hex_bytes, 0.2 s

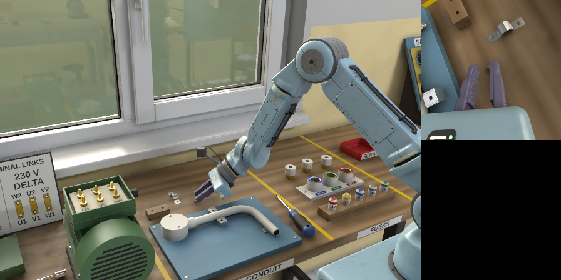R -26 621 972, -77 62 -13, -17 0 99, 18. Base. Camera 651, 0 42 91, 100 -1 0

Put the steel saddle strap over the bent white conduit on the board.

8CF8D08078E67BE73FBF8800800800
